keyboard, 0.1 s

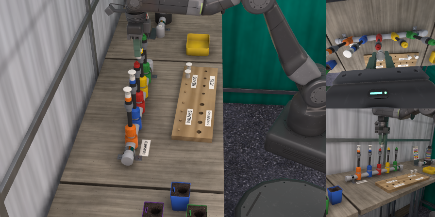R -95 799 1320, 1 100 1, 10 -1 99, 23. Base. Camera 1063, -1 62 78, 100 1 0

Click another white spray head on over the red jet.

> a2 s2 x9
